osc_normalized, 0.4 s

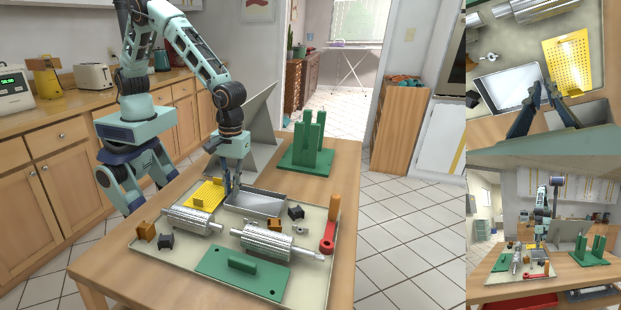R 536 -201 43, -1 0 -100, -100 1 1, 14. Base. Camera 824 -807 487, -38 81 -44, 91 41 -3

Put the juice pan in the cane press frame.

[0.001, 0.002, -0.038, 0.000, 0.000, 0.000, 0.80, 0.000, 0.000, 0.000]
